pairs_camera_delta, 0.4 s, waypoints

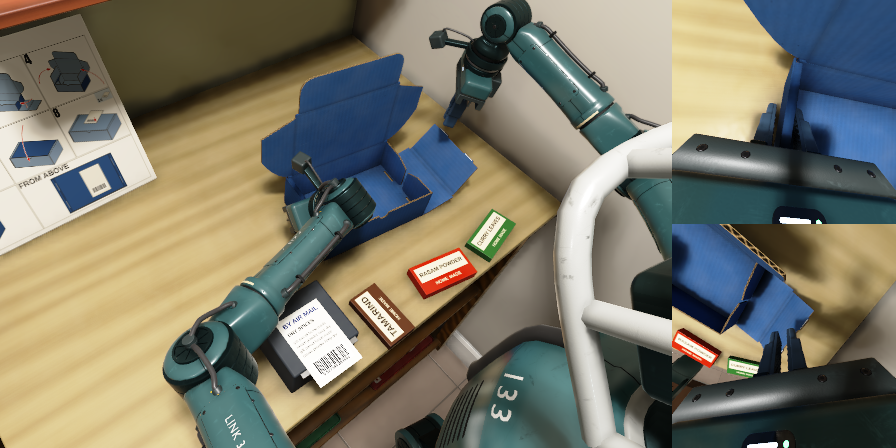R 219 -203 943, -23 56 80, 17 -78 60, 10. L -66 -22 914, -41 4 91, 85 -34 40, 22. Base. Camera 758, 13 -58 -80

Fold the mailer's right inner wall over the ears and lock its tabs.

R: position x=+32 y=-12 z=+55 rotation rx=-5.1 ry=+13.7 rz=+25.7 grip=-10 | L: position x=-2 y=+3 z=+5 rotation rx=+0.5 ry=-0.5 rz=+0.2
